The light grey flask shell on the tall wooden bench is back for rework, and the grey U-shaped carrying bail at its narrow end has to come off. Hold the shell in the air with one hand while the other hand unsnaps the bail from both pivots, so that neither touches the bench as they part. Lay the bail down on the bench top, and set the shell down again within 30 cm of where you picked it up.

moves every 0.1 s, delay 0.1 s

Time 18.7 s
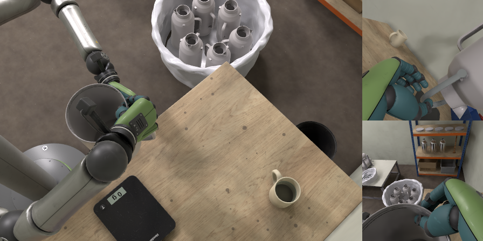C569 R461715349465576555584500553000t515540624i521551625m505552625r488549621l472549610e400735282 L448786361491507401400499509024t516471623i521432625m504431625r488430622l472428609e382785484

L499500486
L500501493
Rt509543471i497473484m500490494
hold
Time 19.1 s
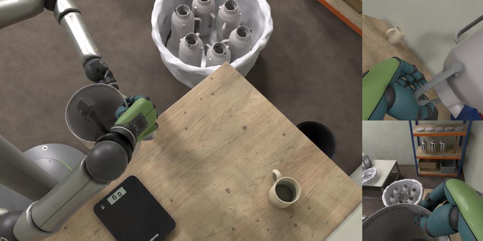C569 R461715349465576555584500553000t515540624i521551625m505552625r488549621l472549610e400735282 L448786356491508401400499509030t515475624i521430626m504430625r488430622l472428609e385789479

hold
L500500501500500499500t500496500i500506500m500505500r500505500l500505500
L501500500500501497500
L503499500500502495500t500496500i500506500m500505500r500505500l500505500
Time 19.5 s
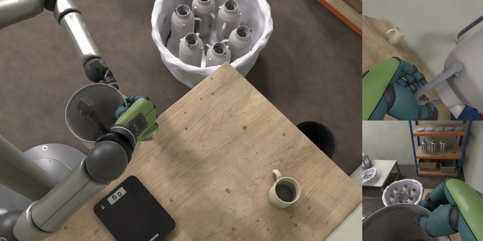C569 R460715349465576555585500553000t515540623i521551625m503551624r488548621l472549610e400735282 L448786356491508401400500509026t515474624i521433626m504433626r488432622l472430609e385789479

L504499500500502494500t500497501i500506500m500505500r500505500l500505500
L505500500500503493500t500497500i500506500m500505500r500505500l500505500
L506499500501504491500t500496500i500506500m500505500r500505500l500506500
L508499501501505488500t500495500i500506500m500506500r500505500l500506500
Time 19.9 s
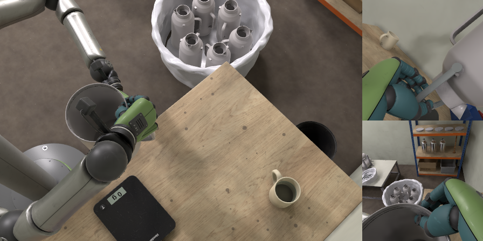C569 R460715349465576555585500553000t515540623i521551625m503551624r488548621l472549610e400735282 L449786356487509401401510514015t515470624i521441626m504439626r488439622l472437609e387787479

L509498501501505486500i500506500m500506500r500505500l500506500
L510497500502506485500t500495500i500506500m500506500r500505500l501506500
L511497500502506484500t500495500i500505500m500506500r500505500l501506500e512492494
L511496500502506484500r500505500e510495493
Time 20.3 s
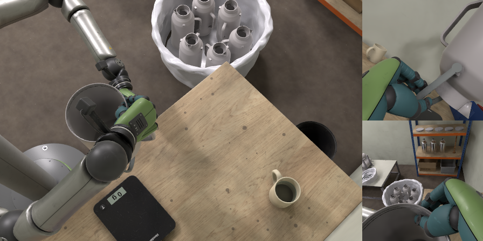C569 R461715349465576555585500553000t515540623i521551625m503551624r488548621l472549610e400735282 L453785356481515403408531522003t515465625i521447626m504446626r488444622l472444609e392782478

L510495500502506485500t502482493i499511495m500504497r500503499l500506500
L509494499503506484500t505465481i498518490m501507494r501507497
L509494499504505484500t508454469i498523485m501510492r501509496
Rt508542472i497471483m502490495 L509493500504505484500t507457472i498522486m500508495
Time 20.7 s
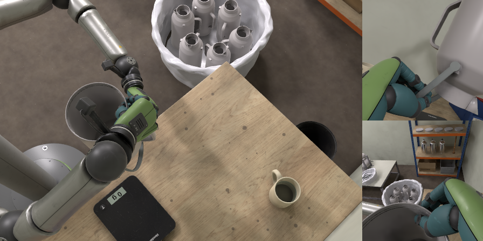C569 R461714349466576555585500553000t515540623i521551626m503552624r488548621l472549610e400735282 L457784356477524406420551532000t515460623i521453624m505452622r487444622l472450610e396779475

L509491500503506484500t508458473i497523487r502509496
L509490500504506484500t508459473m500507497
L509490499505505485500
L508489499505505485500t509458473i497523486m502507497r502509496
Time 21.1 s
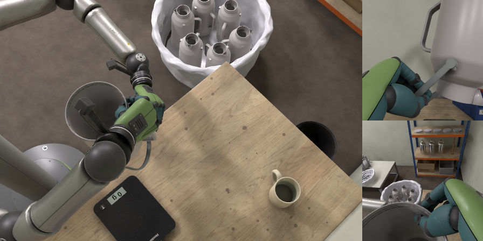C569 R461714348467577555585499552000t516541623i521552626m505552625r488548621l472549610e399734281 L461781356478534409438568540000t514459622i521453624m504454622r487442623l472451610e401776471

L507489499505506485500
L506488499505505485500
L505488499506505485500t507457472i497523487r501509496
L505487499506504485500
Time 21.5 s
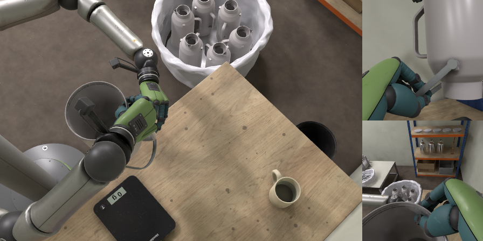C569 R461714348467577555585499552000t516541623i521552626m505552625r488548621l472549610e399734281 L464778356483545413460578548000t515460623i521454624m507454622r488440622l472451610e404772468

L504487499506504485500r501509496
Rt507542473 L504487499507504485500r501509497
L503487499507503485500r501508497
L502486498507502485500
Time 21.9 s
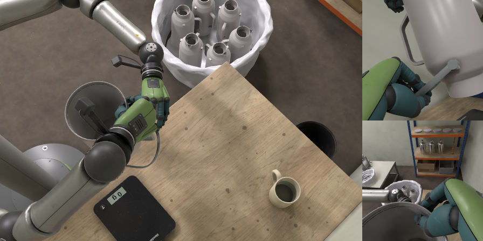C569 R461714348467576555585499552000t516541623i521552626m505552625r488548621l472549610e399734281 L466774356492556417482581556000t515460623i521453624m507454622r487437622l472451610e407767467

L501485498507502485500t507457472
L500485498507502485500r501508497
L500486498507502485500
L499486498507502486500r501509497
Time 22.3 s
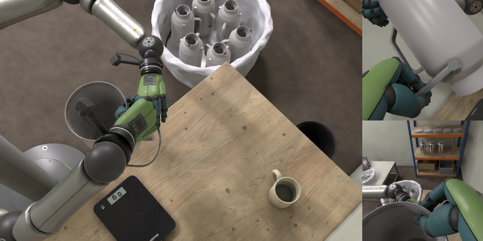C569 R461714348467576555585499552000t516541623i521552626m505552624r488548621l472549610e399734281 L467769356506562422504578562000t515460623i521453624m507454622r487434622l472451610e408762467

L498487499507501487500r501509498
L498488499507500488500i497522487r501508498
L498488498506500490500
L498487497504500495500r501508498
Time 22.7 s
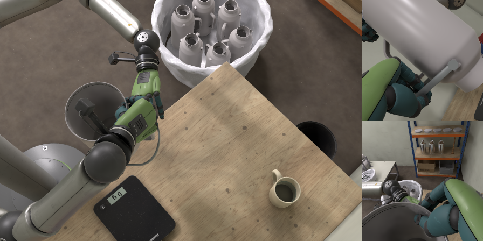C569 R461714348467576555585499553000t516540623i521551626m505552624r488548621l472549610e399734281 L467765356519565426521571568000t515460623i521454624m507454622r487432621l472451610e409758468

L498485497
L498486497i497521488r501510498
L499486497r500510498
L499486497r500510498
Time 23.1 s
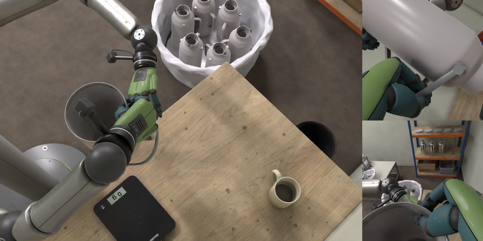C569 R461713348466576555585499553000t516540623i521551626m505552624r488548621l472549610e399734281 L467761356522564427524569568000t515461623i521454624m507454622r488428621l472451610e409756468

L499487497r500510498
L499488497t508455471i497522487r500506499
Lr500506499
hold
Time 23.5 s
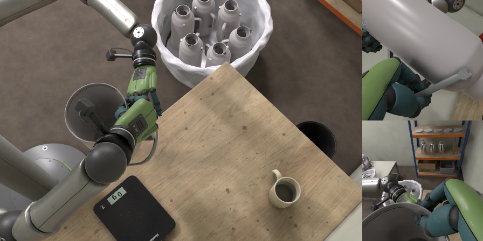C569 R461713348466576555585499553000t516540623i521551625m505552624r488548621l472549610e399734282 L467758356522564427525569568000t514461623i521454624m507454622r488425621l472451610e409754468

Lt508456471r500506500
L500496498
L503502498m498507496
L507508499
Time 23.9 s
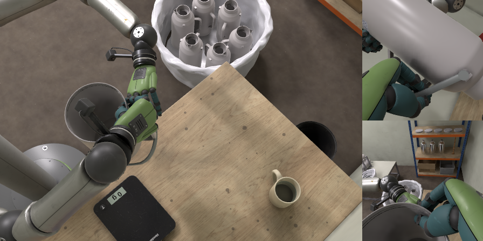C569 R461713348466576555585499553000t516540623i521551626m505552624r488548621l472549610e399734281 L467758356522564427525569568000t514460623i521454624m507454622r489424620l472451610e409754468

L511511500503501503500
Rt507542474m499491496r501493496 L515511500503502502500t508457472i497523486r500506500
L518510500502503502500r500506500
L520507500502504502500i497525485r500506500
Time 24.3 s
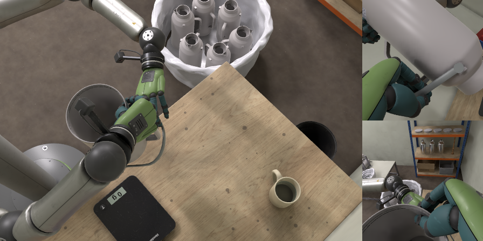C569 R461714348467577555585499553000t515540623i521551626m504553625r487550621l472549610e399734281 L472764356519566427525568568000t515459623i521453625m506454622r487427621l472451610e411756465

L523504500502506501500
L524501500501507501500t507459473i496527484r501505500
Rt508542474m502488494 L525499500501507501500r501505500
L525498500501507501500i496528483r500505499
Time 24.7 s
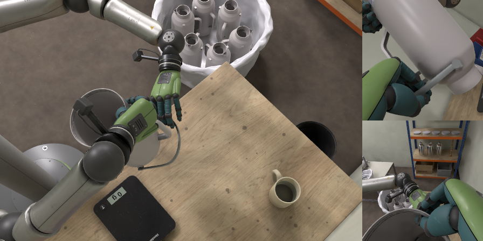C569 R462714348470578555585496552000t513540623i521550625m502555626r485555623l472549610e399735281 L481766356511567426531568566000t516457622i521451625m506454622r488431621l472451610e416757454

Rt510541474i497474485m502485493r504485492l501497499 L521499500501506501500i496530482
L517499501500504501500i496529483r500507498
Rt512544473i497478487m502486493 L511499501t507460474
Rt513545472i498481488r503485492 L505498501i496529482
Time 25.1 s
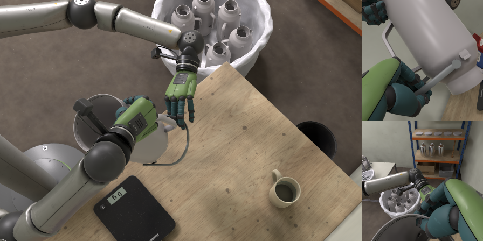C569 R461714349469577555584496553000t510537624i521546624m501555626r486557623l471551610e399735281 L488766356504567426536568564000t515457622i521451625m506454622r488430622l472451610e421753438

L503498502500499500500r499506499
hold
hold
Rt514545473i498481489r502486493l501495498 L502498501495500501500r499507498
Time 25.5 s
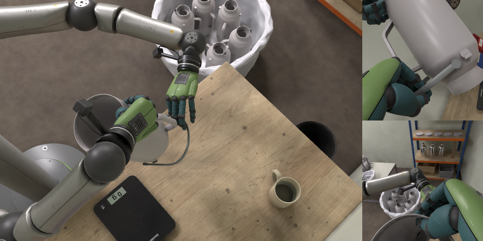C569 R461714349469577555584495554000t511538624i521546624m502555626r487557622l472551610e399735281 L488765356504568427537567564000t515457622i521452625m506454622r488429622l472451610e422753436

L502496501491501502500
L502496501489502503500r499508498
L502495501488503503500r500507498
L502496501488503503500i496530481m499508495
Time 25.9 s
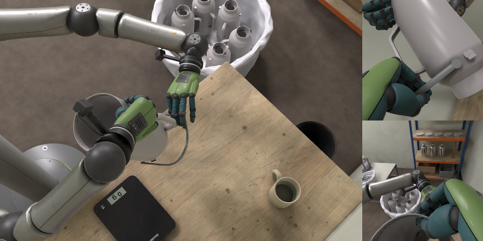C569 R461714349469577556584495554000t511538624i521547624m502556626r486557622l471551610e399736281 L488764355499558419537576554000t515457622i522451625m506454623r487432621l472451610e422755433

Rm503485492l500496498 L501495501488503503500t506461475i496531481
L501495501489503503500
Rt515545473r503486493 L502496501491502502500m502510495
L501496501493501502500i496531481r500502500
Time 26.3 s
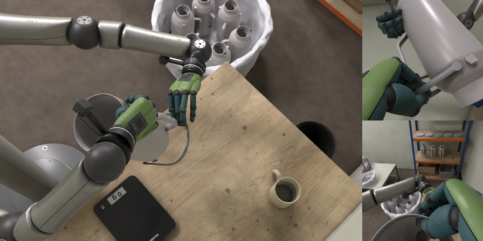C569 R461714349469577556584495554000t511538624i521546624m501556626r486557622l471552610e399736281 L487762355492545411536584539000t513456622i521451625m503454622r488435620l472451610e423757423

L500497501495501501500e500495480
Ri498482490m504484492 Li496532480m502510494e500495486
Lr500503500
hold
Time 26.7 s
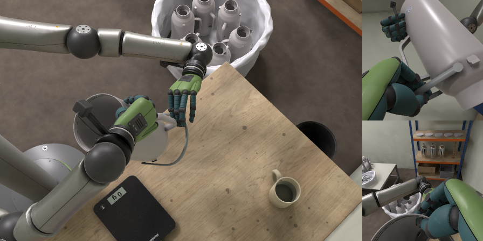C569 R461714349469577556584495554000t511538624i521547624m501556626r486557622l471552610e399736281 L487761354491540409537586535000t514456622i521451625m504454623r488435621l472451610e423755414

Rt516545472m504483491r502487493l499495499
R498502499 L502498502499499501500t508462476r500503499
L502498502499498501500r500504499e499511527
Rt516544473m498487493r502487493 L497497502498496500500
